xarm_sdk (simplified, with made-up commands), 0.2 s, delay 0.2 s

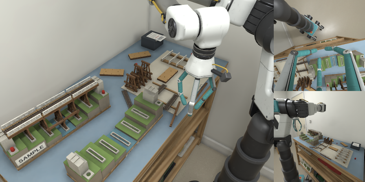R 269 -41 278, 0 1 -100, 100 8 0, 36, tips 0 -16 200, 25 15 200, -25 15 200. Base. Camera 500 480 817, -7 -75 -66, -100 9 0
arm.set_servo_cartesian([268.7, -40.7, 278.2, -179.8, -0.5, 94.8])
arm.set_gripper_position(177)
arm.move_thumb(0.0, -15.7, 199.9)
arm.move_index(25.2, 14.5, 199.7)
arm.move_middle(-25.2, 14.5, 199.7)
base.move(0.0, 0.0, 0.0)

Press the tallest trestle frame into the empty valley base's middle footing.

arm.set_servo_cartesian([297.6, -100.2, 262.8, -180.1, 0.0, 73.8])
arm.move_thumb(0.0, -16.0, 200.2)
arm.move_index(24.7, 14.0, 199.5)
arm.move_middle(-24.7, 14.0, 199.5)
base.move(0.0, -0.2, 0.0)
